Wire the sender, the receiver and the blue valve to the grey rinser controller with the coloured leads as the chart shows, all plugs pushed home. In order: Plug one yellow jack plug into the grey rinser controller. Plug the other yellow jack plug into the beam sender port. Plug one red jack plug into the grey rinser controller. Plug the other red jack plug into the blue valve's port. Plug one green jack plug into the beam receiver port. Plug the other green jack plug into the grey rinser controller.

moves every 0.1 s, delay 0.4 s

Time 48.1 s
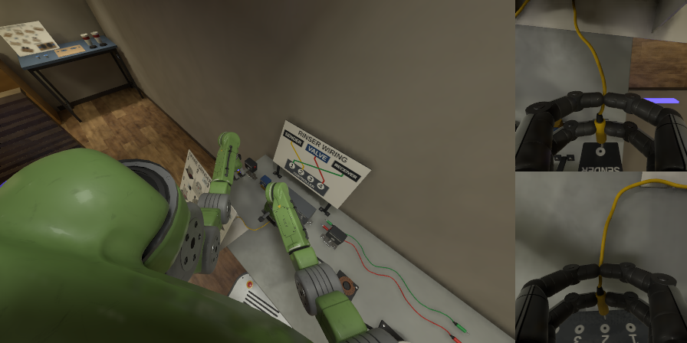C553 R519706329501600500435501576000t518492631i518506632m482511629r482488630e537635254 L471693386500600500435500576000t518509631i518495630m482488630r482511629e465631309

L501499499
R501500499
hold
hold
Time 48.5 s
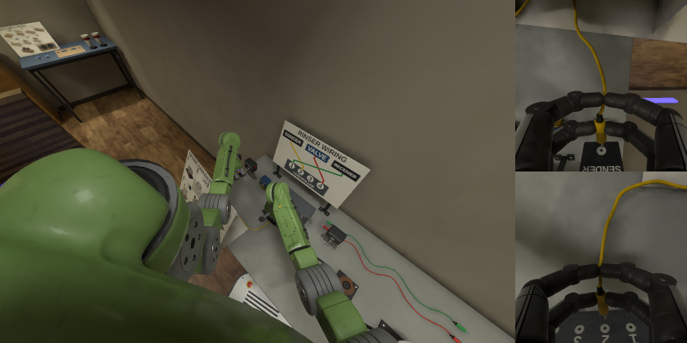C553 R519706330500600500434500575000t519492631i518506632m482511629r482488630e537635255 L471693387500600500435500576000t518509631i518495630m482488630r482511629e465631309

hold
R510507507 L507508505
R519514514t500514489i500478483m500481488r500520487 L514516511499500500500t500486490i500520486m500520488r500481489
R520514516t500516488i500476481m500478486r500522485 L516517513499500501500t500484488i500522483m500522485r500479486
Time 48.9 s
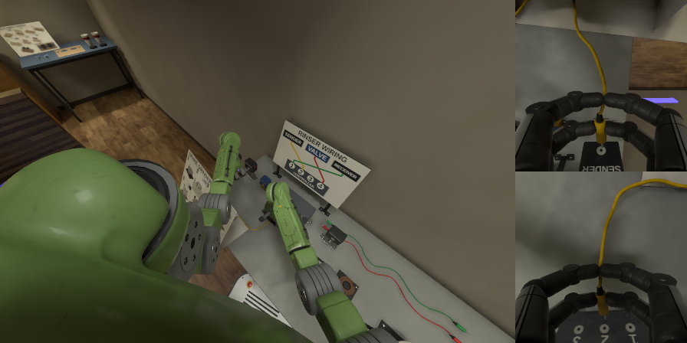C553 R519706330500600500434500575000t519492631i518506632m482511629r482488630e537635255 L471693386500600500434500576000t518509631i518495630m482488630r482511629e465631309

R517512513500500501500i500476480m500478485 L513513511499500501500
R510506506r500522485 L507506504t500484488m500522485r500479486
Ri500475480 L503500499
hold
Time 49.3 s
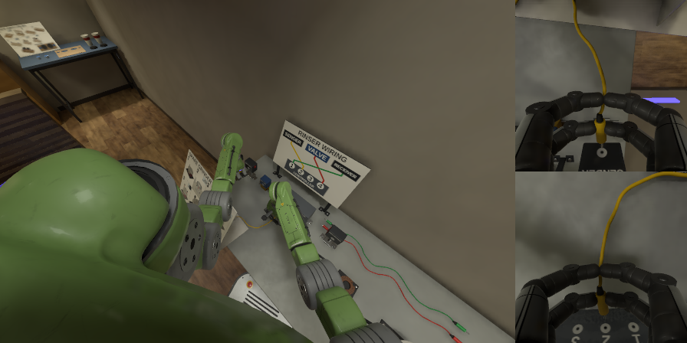C553 R523709333500600500434500575000t519492631i518506632m482511629r482489630e538634259 L474697389500600499434500575000t518509631i518495630m482488629r482511629e467630313

hold
hold
hold
hold
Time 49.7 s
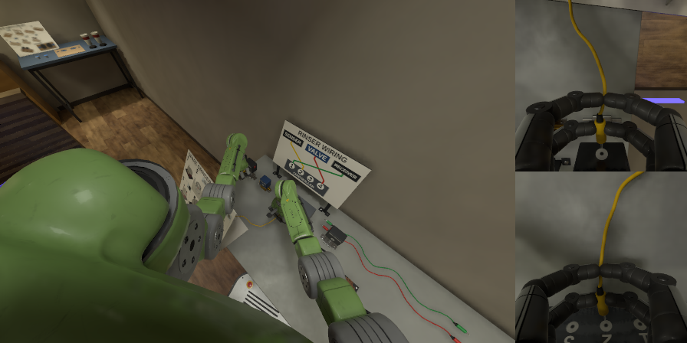C553 R527713336499600499434500575000t519492631i518506632m482511629r482489629e539633261 L477701391499600498434501575000t518509631i518496630m482489629r482511629e468628315

L501500500
hold
L500498498
hold
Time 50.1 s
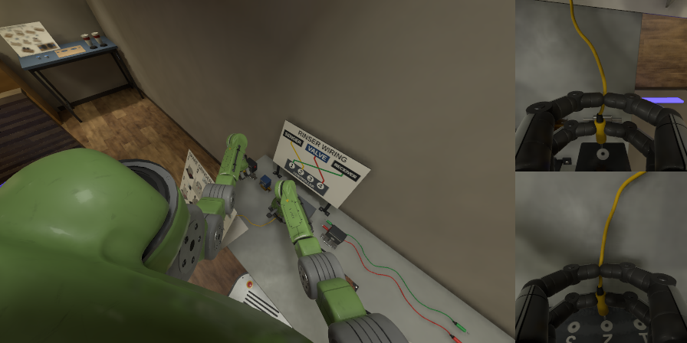C553 R528713336500600500434500575000t519492631i518506632m482511629r482489629e539633262 L477701392499600498434501575000t518509631i518496630m482489629r482511629e468628317

hold
hold
hold
hold
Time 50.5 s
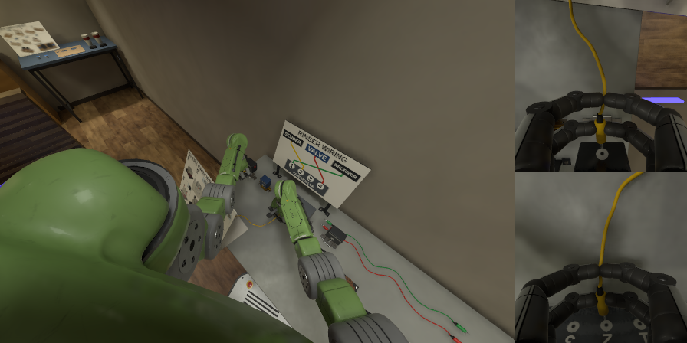C553 R527713336500600500434500575000t519492631i518506631m482511629r482489629e539633261 L477701392499600498434501575000t518509631i518496630m482489629r482511629e468628316

hold
hold
hold
hold
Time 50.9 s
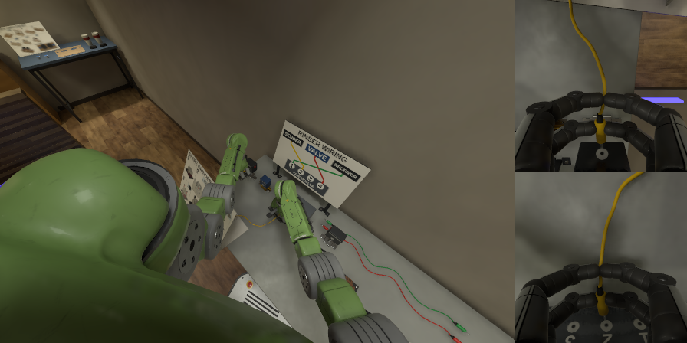C553 R527713336500600500434500575000t519492631i518505631m482511629r482489629e539633261 L477701392499600498434501575000t518509631i518496630m482489629r482511629e468628316

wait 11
Rt500516487
R501499501 L501498500
R502500502 L503498501
R503500502 L504498502
R504499502 L504498502
R504498503 L503498502
R504499502 L503499501
R504499502 L504499502
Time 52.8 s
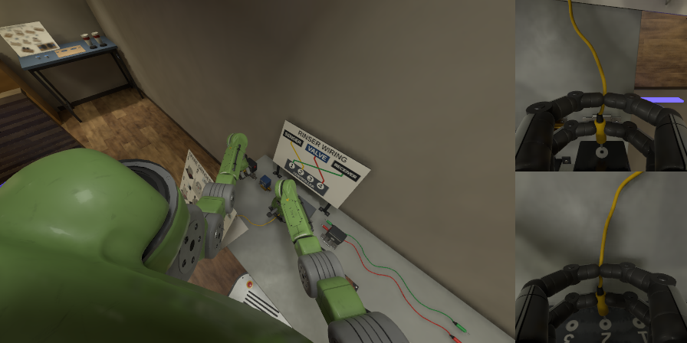C553 R528713337500600500434500575000t519492631i518505631m482511629r482489629e539632263 L478701392499600498434501575000t518509631i518496630m482489629r482511629e468628317

R503499502 L504499502
R502499501
L502498500
hold
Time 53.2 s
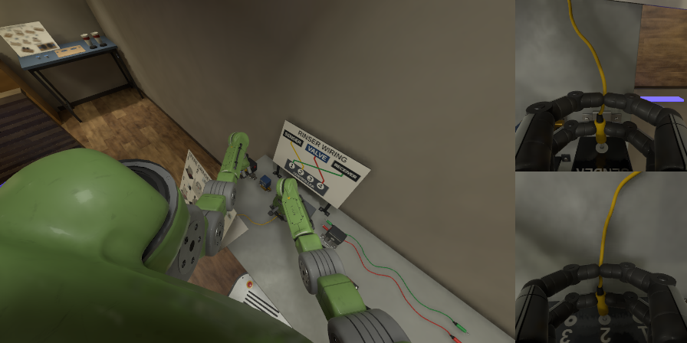C553 R529713338500600500434500575000t519492631i518505631m482511629r482489629e540631264 L479701394499600498434501575000t518509631i518496630m482489629r482511629e469627318

hold
R504499502 L504498502
R506499504 L506498504
R507499505 L507498505
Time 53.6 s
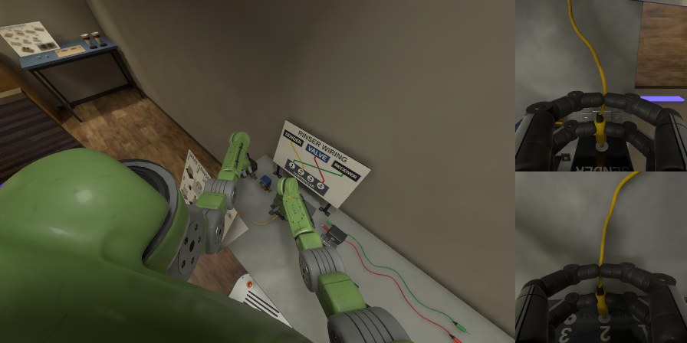C553 R530713339500600500434500576000t519492631i518505631m482511629r482489629e540631265 L480701395499600498434501575000t518509631i518496630m482489629r482511629e470626320

R507499505 L507499505
R508498508 L508498507
R510498509 L509498508
R511499510 L510498509
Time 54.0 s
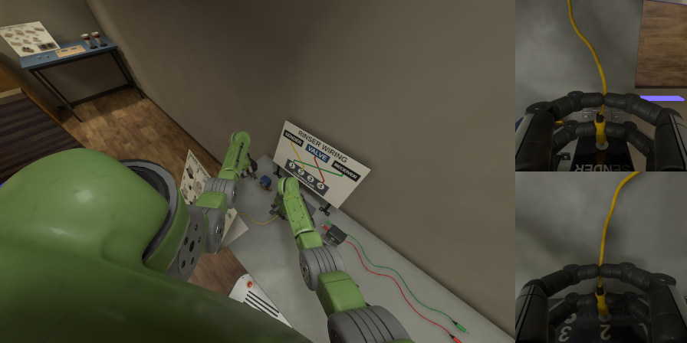C553 R531713340500600500434500575000t519492631i518505631m482511629r482489629e541630266 L481701395499600498434501575000t518509631i518496630m482489629r482511629e470625321

R511499511 L511497510
R511499510 L510499508
L509498507
Li500522483
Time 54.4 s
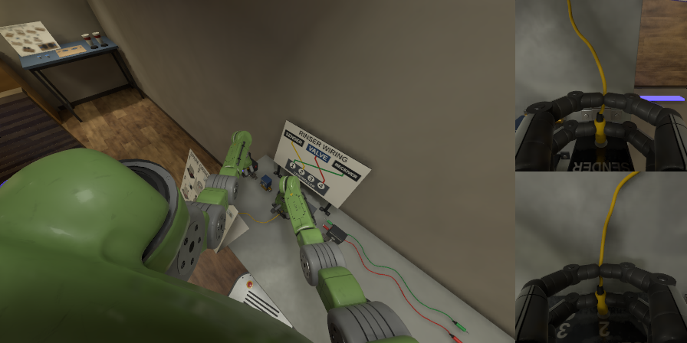C553 R533713342500600499434500576000t519492631i518505631m482511629r482489629e542629270 L483701397499600498435501576000t518509631i518496630m482488629r482510629e473624324

hold
R508498507
R506498504 L506498504
R503499501t500516488i500476481m500478486 L504498501m500522486
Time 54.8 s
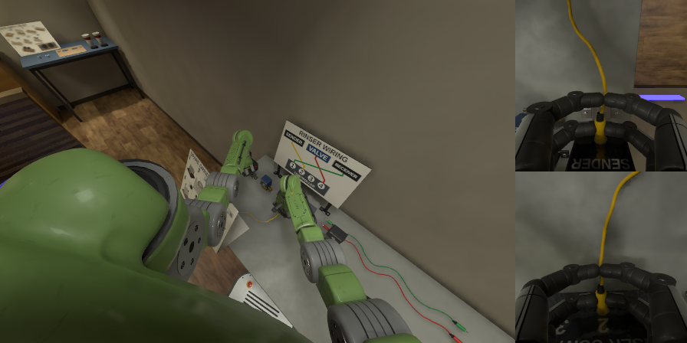C553 R534713343500600499434500575000t519492631i518505631m482511629r482489629e543628271 L484701398499600498435501576000t518509631i518496630m482489629r482510629e473623326

R503499501t500510492i500484487m500485491r500515491 L504498501t500490492i500514489m500515491r500486492
Rt500497497i500501496m500499498r500501498 Lt500502497i500497497m500502498r500499498
Rt500488499i500514499m500509501r500491501 Lt500511500i500485500m500492501r500509501
Rt500486500i500517499m500510501r500489501 Lt500512501i500482501m500490501r500511502
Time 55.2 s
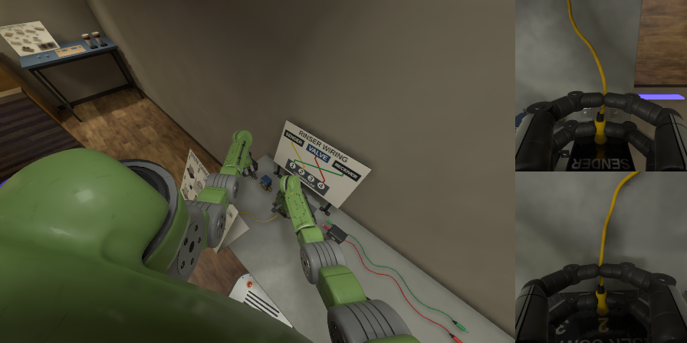C553 R534713343500600500434500575000t519492631i518505631m482511629r482489629e543629270 L483701398499600498434501576000t518509631i518496630m482489629r482511629e473624324

Ri500517501m500510501r500489502 Lt500511502m500489502r500511502
Rt500496501i500508501m500505501r500495501 Lt500504500i500493501m500495501r500505501
Ri500501500m500501500 Lr500501500
Rt500501500i500499500r500501500 Lt500499500
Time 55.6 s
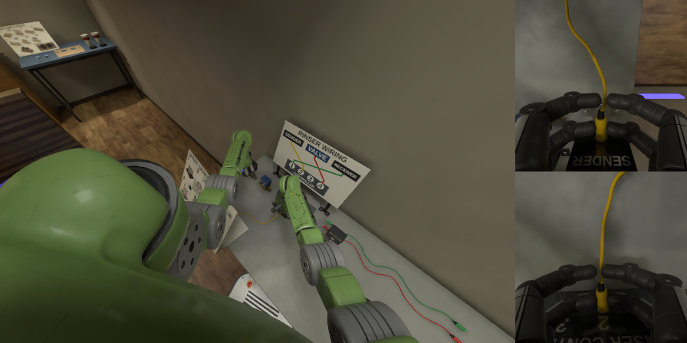C553 R533713343500600500434500575010t519485630i518511630m482515630r482485629e541629269 L483700397499600499434501575011t518515630i518489629m482485629r482515629e471624323

Li500501500m500501500
R500497498t500499500i500501500m500501500r500499500 L500497498t500501500i500499500m500499500r500501500
R499485497 L499485498m500499500
R497470495500502500500t500498500i500502500m500502500r500497500 L497472496500499500500t500502500i500498500m500498500r500502500
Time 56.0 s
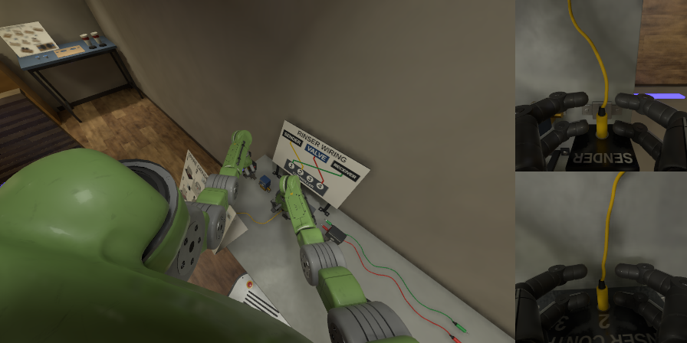C553 R532713342500600500434500575028t519478631i518522630m482522631r482478631e540629268 L482701397499600498434501575028t518522630i518478630m482478631r482522631e470624322

R494457492500506500500r500498500 L495466492500494500500
R493449489500511500500t500499500 L493466489501489500500
R496446487500515500500 L495467486501485499500
R503449485500517500500 L500470483500482499500
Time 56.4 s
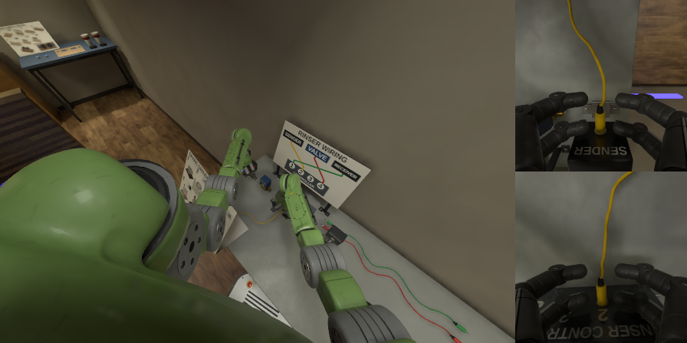C553 R532708341500600500435500576029t519478631i518523630m482522631r482478631e541629266 L482696396499600499434500575029t518523631i518478630m482478631r482523631e470624321

R520461480499517500500 L514478478500479500500e504503486
R536474476499517500500e507498493 L527486473500478500500e509505481
R546487474499516500500 L536493470499479500500
R550497473499515500500 L540497470499480500500
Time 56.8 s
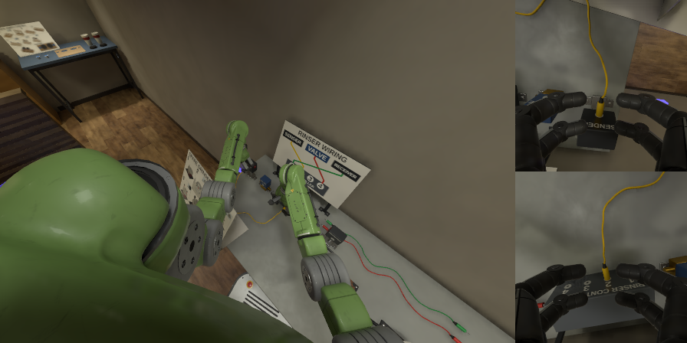C553 R530686338499600502449498586031t519477631i518524630m482524631r482476631e540630261 L480682393500600501422500562031t518523631i518477630m482477631r482524631e469624316

R551500473499514500500 L540499470499480500500
R551500474499513499500 L539500470499481499500
R551501474499513499500 L539501470499481499500
R551501474499513499500 L539500471499481499500
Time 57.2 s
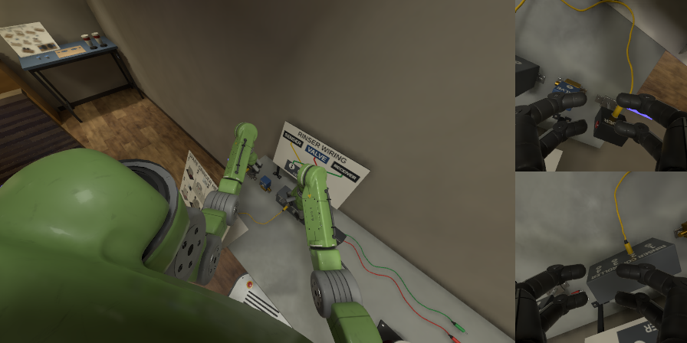C553 R546678327499600502472498596032t519476631i518524630m482524631r482476631e545632252 L491678381500600501406499534031t518524631i518477630m482477631r482524631e471627307

R551500474499513500500 L539500471500481499500
R551500474499513500500 L539500471500481499500
R551500474499513499500 L538500471499481500500
R550501474499513499500 L538500471499481499500
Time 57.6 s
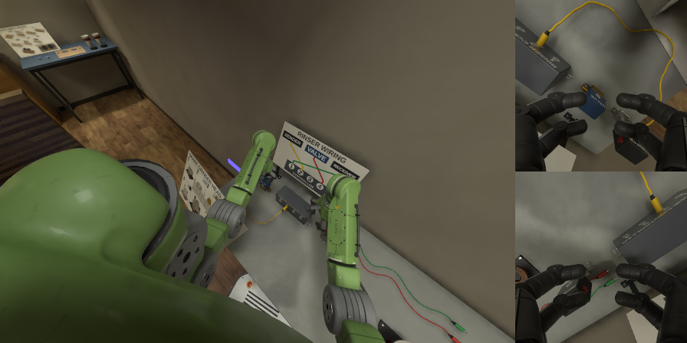C553 R567678316500600502491498600032t519476631i518524630m482524631r482476631e551634243 L508678368500600501400500506031t518523631i518477630m482477631r482524631e475627299

R550500474499513499500 L538500471499481499500
R550500474500513499500 L538499472500481499500
R550500475500513499500 L539499472500481499500
R550500474499513499500 L538500471499481499500
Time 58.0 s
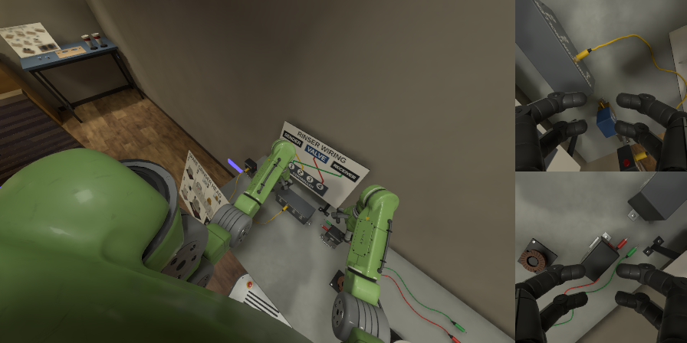C553 R589678305499600501511499599032t519476631i518524630m482524631r482476631e556635238 L525678356499600501403500477031t518524631i518477630m482477631r482524631e479625294

R550499475499513499500 L538499472499482499500e517496497
R549500475500513499500 L538499472500482500500e518496497
R547500476500513499500 L536499473500482500500
R543499478500512500500 L533499475500483499500
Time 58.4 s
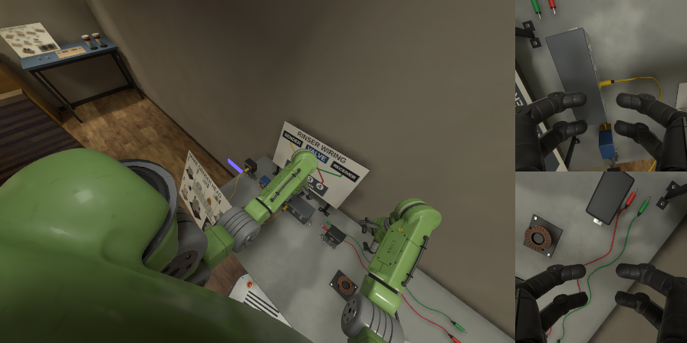C553 R611678294499600501530499595032t519476631i518524630m482524631r482476631e562635236 L542678343500600501414500450031t518524631i518477630m482477631r482524631e485623290

R534499482499509499500 L526499480500486499500
R523498487499506499500 L517499486499491499500
R511498493500503499500 L507499492499495499500
L500499498
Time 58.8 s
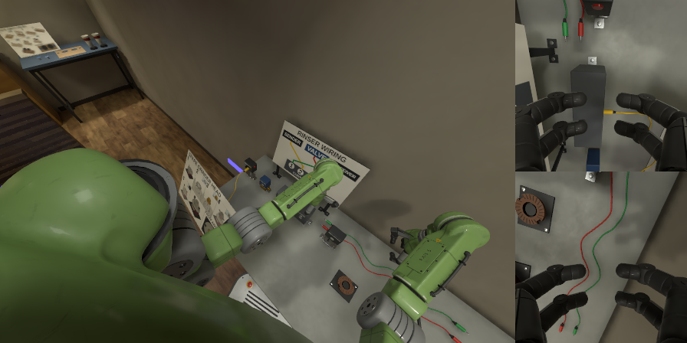C553 R632678283499600501548499588032t519476631i518524630m482524631r482476631e571633236 L558677331499600501431500428031t518524631i518477630m482477631r482524631e492619288

hold
hold
hold
hold
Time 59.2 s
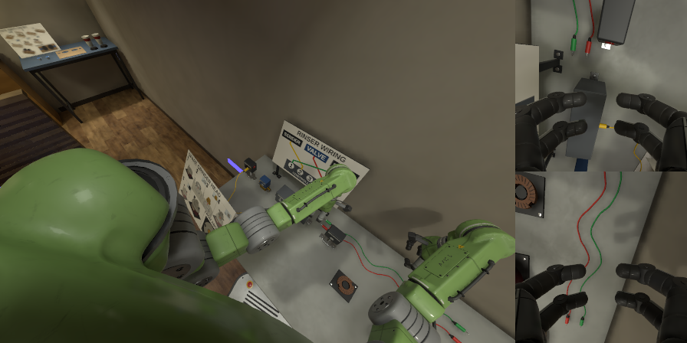C553 R641678278499600501555500584032t519476631i518524630m482524631r482476631e577631237 L564677326499600500440500420031t518524631i518477630m482477631r482524631e496617288

R499499500
L498499499
hold
hold
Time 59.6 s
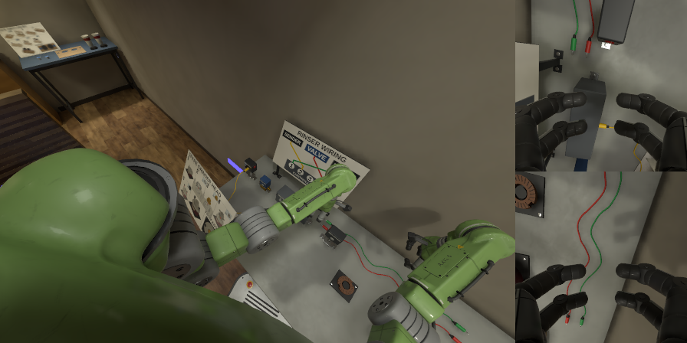C553 R641678278500600501555500584032t519476631i518524630m482524631r482476631e577631237 L564677326500600500440500420031t518524631i518477630m482477631r482524631e497617288

L498499500
hold
B500497496
B501488483
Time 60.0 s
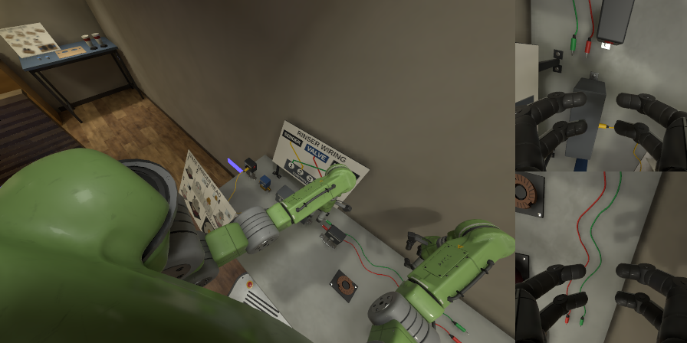C553 R641678278500600501555500584032t519476631i518524630m482524631r482476631e577631237 L564677326500600500440500420031t518524631i518477630m482477631r482524631e497617287

B502475465
B503464450
B503458441
R505502496 B502457439
B502461445
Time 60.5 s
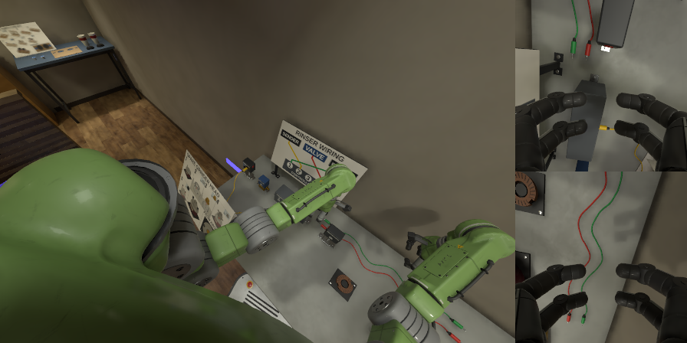C553 R642677278500600500555500584032t519476631i518524630m482524631r482476631e579631236 L565677325500600500440500420031t518524631i518477630m482477631r482524631e499617286

B502469456
B501481473
B500493490
hold
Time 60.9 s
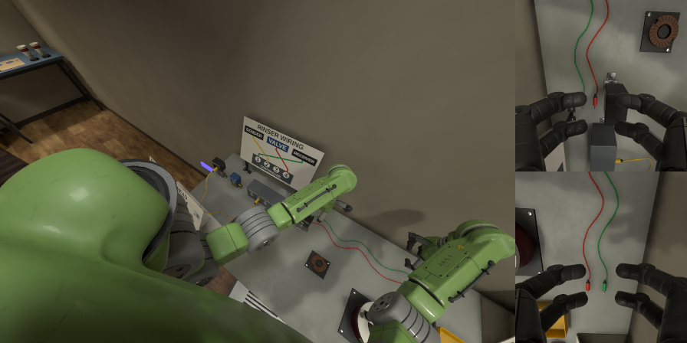C553 R640678278499600501555500584032t519476631i518524630m482524631r482476631e576631236 L564677325499600500440500420031t518523631i518477630m482477631r482524631e496617287

hold
hold
hold
hold
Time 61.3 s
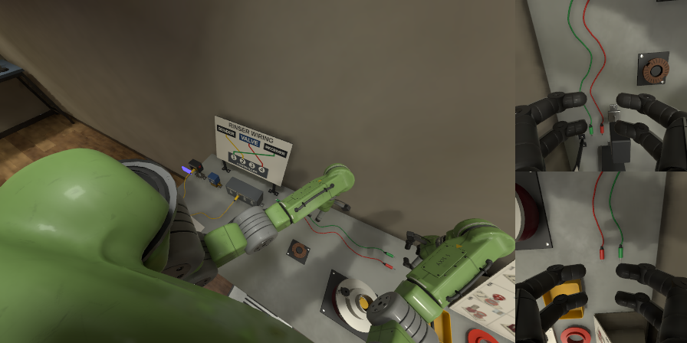C553 R638678279499600501555499584032t519476631i518524630m482524631r482476631e574632239 L562677327499600501440500420031t518524631i518477630m482477631r482524631e493618289

hold
L498499499
hold
hold
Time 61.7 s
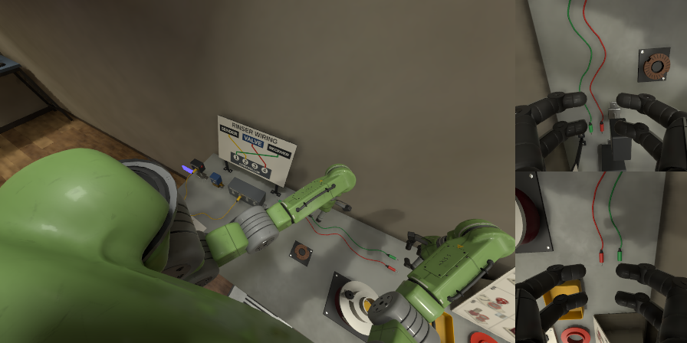C553 R641677278500600500555500584032t519476631i518524630m482524631r482476631e578631236 L565677325500600500440500420031t518524631i518477630m482477631r482524631e498617287

R498512500
R499528499 L500499499
R499540499
R498547500500499499500
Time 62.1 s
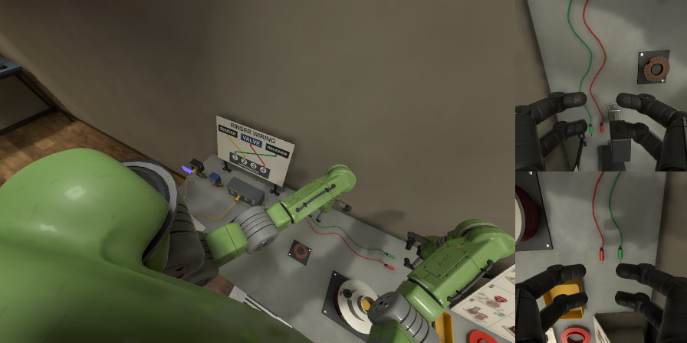C553 R640678278500600501555500584032t519476631i518524630m482524631r482476631e577631237 L564677326500600500440500420031t518524631i518477630m482477631r482524631e496617288

R497551500
R497551501
R497547501
R498542500
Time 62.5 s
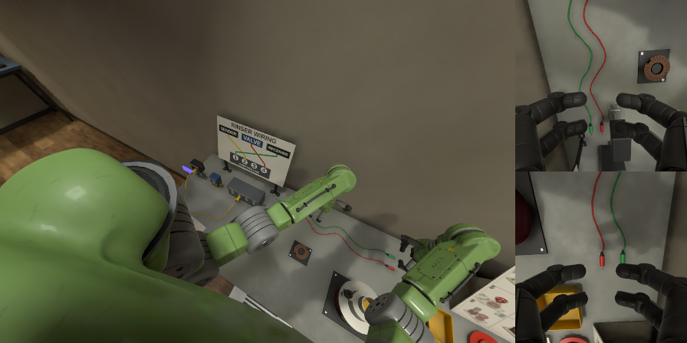C553 R640688278499600500555500584032t519476631i518524630m482524631r482476631e576635236 L564677326500600500440500420031t518524631i518477630m482477631r482524631e497617287

R498533499
R499521499
R499510500
hold
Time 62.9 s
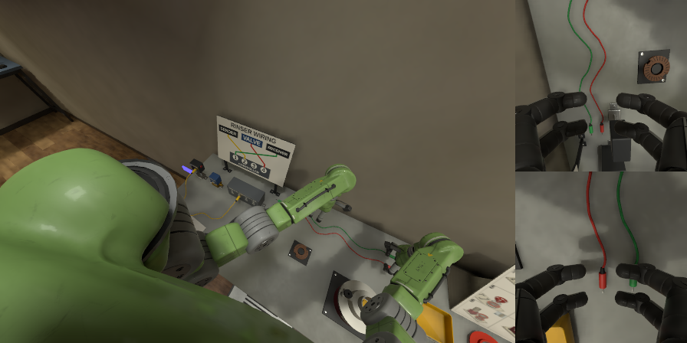C553 R640711279499600499554501584032t519476631i518524630m482524631r482476631e576639236 L564677326500600500440500420031t518524631i518477630m482477631r482524631e497617287

hold
hold
hold
R499499499
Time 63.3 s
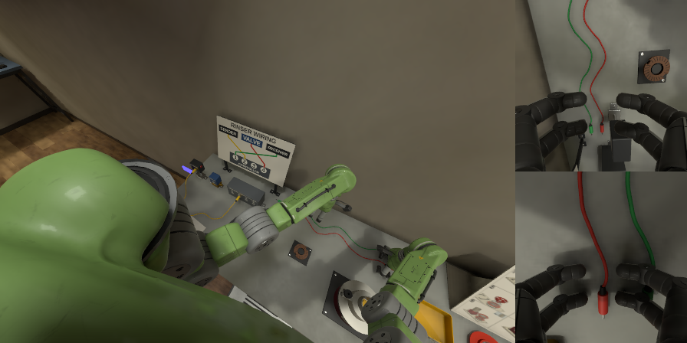C553 R640721279500600500554500584032t519476631i518524630m482524631r482476631e577639237 L564677326500600500440500420031t518524631i518477630m482477631r482524631e497617287

hold
hold
hold
R499500499
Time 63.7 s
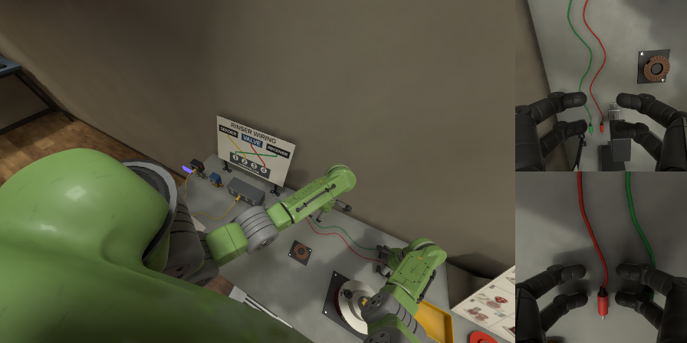C553 R640721279500600500554500584032t519476631i518524630m482524631r482476631e577639237 L564677326500600500440500420031t518524631i518477630m482477631r482524631e497617287

R500501499t500503500i500497500m500497500r500503500
R500501499t500505500i500495500m500495500r500505500
Rt500505500
Ri500495500m500495500r500505500
Rt500502500i500495500m500495500r500505500
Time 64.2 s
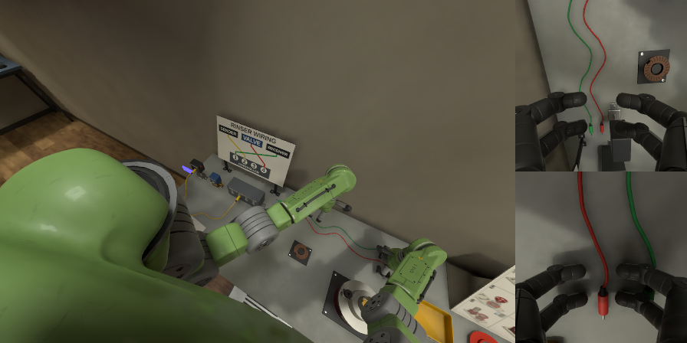C553 R640722278500600500554500584031t519477631i518524630m482524631r482476631e577639237 L564677326500600500440500420031t518524631i518477630m482477631r482524631e497617287

Rm500495500
Rt500502500i500495500m500495500r500504500
Rt500503501i500496501m500496501r500504501
Rt500503501i500496501m500496501r500504501
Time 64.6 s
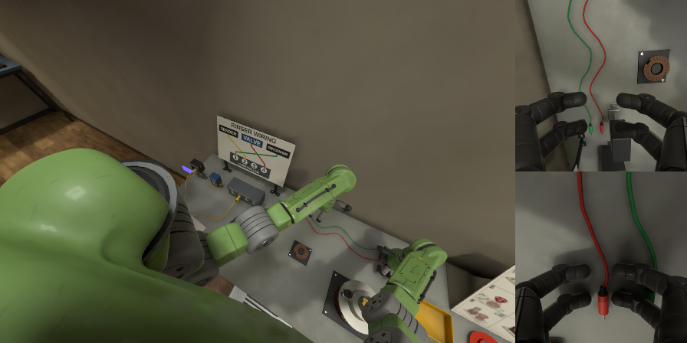C553 R640722278500600500554500584022t519482630i518519630m482519630r482481630e578639237 L564677326500600500440500420031t518524631i518477630m482477631r482524631e497617288

Rt500504500i500495500m500495500r500502500
Rt500504500i500495500m500501500r500499500
Rt500504500i500495500
Rt500504500i500495500m500501500
